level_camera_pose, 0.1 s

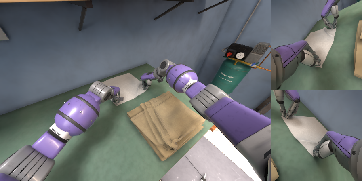R 62 480 559, -7 100 4, -85 -8 51, 0, tips 15 39 125, 21 48 125, 4 46 125, -13 47 122. L -111 479 437, 1 100 8, -13 8 -99, 0, tips 14 -39 126, 21 -49 125, 4 -47 126, -13 -47 122. Base. Head -18 42. Camera 496, 0 67 74, 100 0 0
R515620390493600504415492551000t500500500i500500500m500500500r500500500 L472620359501600508487508401000t500500500i500500500m500500500r500500500 B500500500 E500500

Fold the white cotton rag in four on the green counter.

R515621390493600504415492551000t502524489i498487494m500495497 L472621359t503480492i498510496m501505497 E500499
